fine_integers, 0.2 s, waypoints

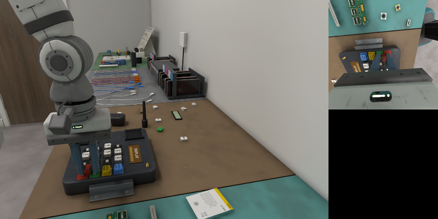R 376 -121 56, 0 0 -100, -97 23 0, 19. Base. Camera 370 -506 339, 39 83 -40, 90 -43 0
37582,-12083,5589,-19473,24616,8,1901,0,0,0

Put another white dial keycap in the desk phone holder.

37748,-11294,6469,-19517,24665,106,2801,-27,0,0
